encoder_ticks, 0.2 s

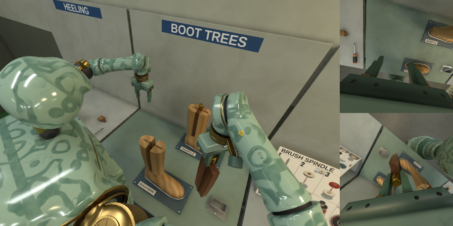R joints 113 62 -82 122 -118 135 -49, 341 -268 480, 0 0 -100, -89 45 0, 22. L joints 91 47 -78 100 135 -126 -69, 465 242 378, 0 0 -100, 24 -97 0, 68. Torso joints 453. Base. Camera 49 -352 917, 54 51 -67, 70 -71 3
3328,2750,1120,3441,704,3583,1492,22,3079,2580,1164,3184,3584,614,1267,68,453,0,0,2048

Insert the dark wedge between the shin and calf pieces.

3348,2658,1199,3451,747,3643,1731,0,3079,2581,1165,3184,3583,614,1266,68,453,0,0,2048
